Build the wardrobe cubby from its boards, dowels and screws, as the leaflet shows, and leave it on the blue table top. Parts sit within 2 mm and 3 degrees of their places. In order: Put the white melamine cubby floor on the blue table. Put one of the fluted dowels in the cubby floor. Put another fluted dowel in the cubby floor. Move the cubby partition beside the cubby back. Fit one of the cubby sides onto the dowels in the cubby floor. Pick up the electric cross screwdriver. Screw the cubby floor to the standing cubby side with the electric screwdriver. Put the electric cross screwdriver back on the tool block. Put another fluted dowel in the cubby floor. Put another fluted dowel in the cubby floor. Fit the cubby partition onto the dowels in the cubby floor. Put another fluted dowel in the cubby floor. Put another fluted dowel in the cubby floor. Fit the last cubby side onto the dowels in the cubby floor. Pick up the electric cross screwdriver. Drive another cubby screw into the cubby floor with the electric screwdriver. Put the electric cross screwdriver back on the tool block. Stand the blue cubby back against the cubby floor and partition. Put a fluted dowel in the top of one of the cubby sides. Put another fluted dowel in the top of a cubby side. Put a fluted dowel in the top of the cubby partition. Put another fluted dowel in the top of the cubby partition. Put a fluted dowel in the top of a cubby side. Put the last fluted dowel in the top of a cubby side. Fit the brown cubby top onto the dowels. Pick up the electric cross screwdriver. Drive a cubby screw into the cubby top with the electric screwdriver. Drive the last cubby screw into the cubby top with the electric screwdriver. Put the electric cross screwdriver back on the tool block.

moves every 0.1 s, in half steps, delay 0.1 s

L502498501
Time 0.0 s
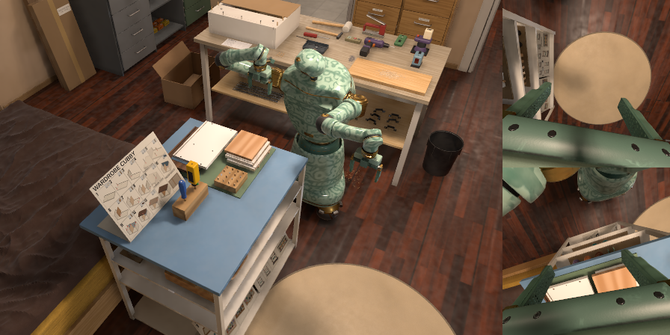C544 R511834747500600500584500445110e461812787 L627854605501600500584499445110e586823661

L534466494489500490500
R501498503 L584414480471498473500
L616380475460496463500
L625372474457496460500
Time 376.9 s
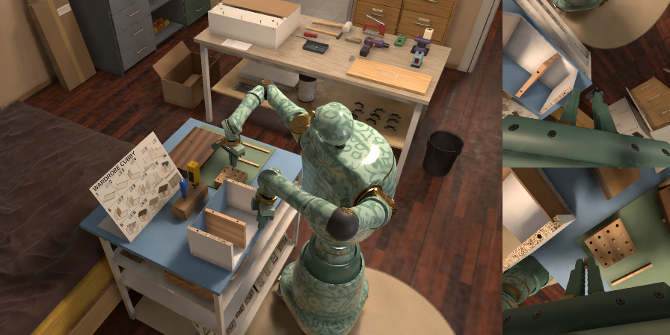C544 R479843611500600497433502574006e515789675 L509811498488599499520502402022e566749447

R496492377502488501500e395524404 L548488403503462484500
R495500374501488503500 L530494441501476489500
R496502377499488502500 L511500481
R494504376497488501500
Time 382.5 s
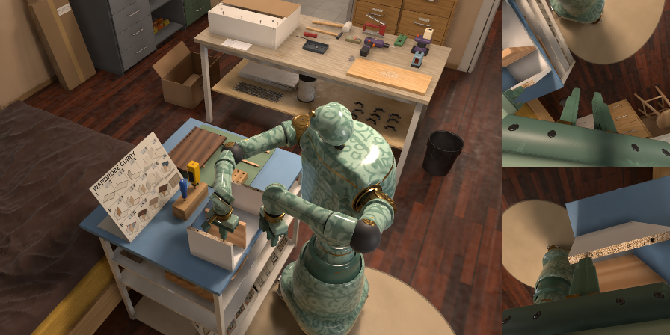C544 R474842510500600499412500547000e480801582 L518809479499600500544500410022e578749439

R502520501
R502526501
R502534501
R502538501
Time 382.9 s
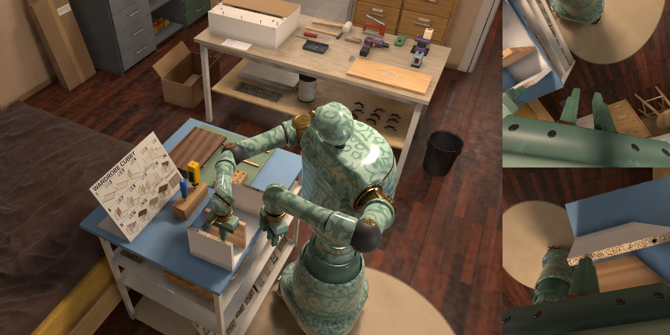C544 R474844510499600498412500547000e481802582 L518809479499600500544500410022e578749439

R502536501
R501536503
R501538503
R502538501
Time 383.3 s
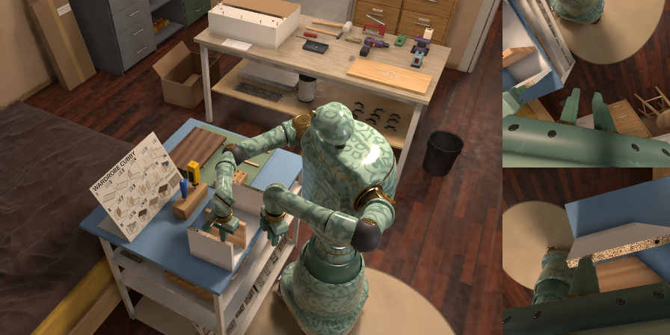C544 R474845510499600498412500548000e481803582 L518809479499600500544500410022e578749439

hold
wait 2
R501538503
R501540503
R502540501
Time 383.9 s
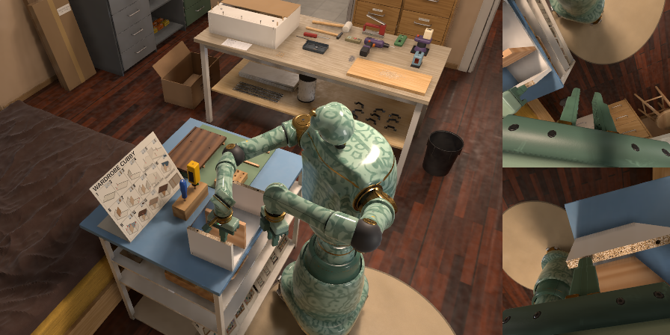C544 R474846510498600498412500548000e481804582 L518809479499600500544500410022e578749439

R502542501
hold
hold
R501514503
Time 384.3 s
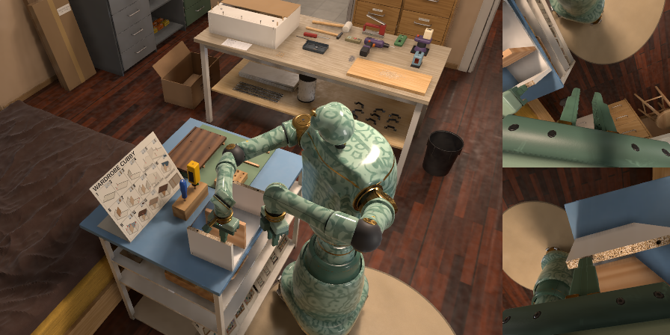C544 R474846510498600498412499548000e481804582 L518809479499600500544500410022e578749439

R501490503
R502472501499500497500
R500460509
R483462545500504500500
